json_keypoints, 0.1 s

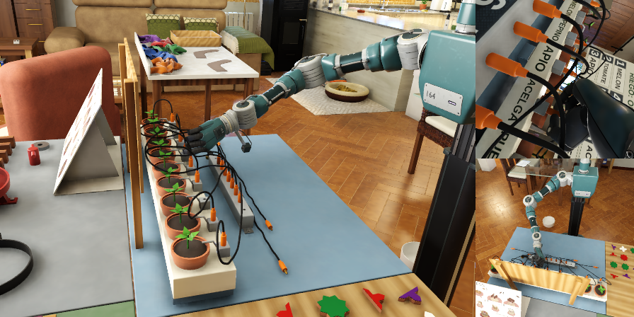R 757 -269 914, 85 -38 -36, 41 91 0, 0, tips 17 36 105, 18 57 108, 6 45 63, -10 43 55, -22 42 50. Base. Camera 998 841 1414, -32 -85 -42, -94 33 5
{"arm": {"points": [655.1, -222.8, 957.2, 753.0, -278.1, 914.1, 761.2, -259.8, 914.0], "thumb": [17.1, 35.7, 105.2], "index": [18.4, 56.7, 108.3], "middle": [6.5, 44.6, 62.8], "ring": [-10.0, 43.1, 55.3], "little": [-21.8, 42.1, 50.4]}, "base": [0.0, 0.0, 0.000]}

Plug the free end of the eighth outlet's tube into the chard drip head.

{"arm": {"points": [653.6, -223.4, 958.4, 751.3, -279.6, 915.7, 760.4, -259.5, 915.6], "thumb": [17.1, 33.7, 105.2], "index": [18.4, 58.7, 108.3], "middle": [6.5, 44.6, 62.9], "ring": [-10.2, 43.5, 55.5], "little": [-21.4, 42.1, 50.5]}, "base": [0.0, 0.1, 0.000]}
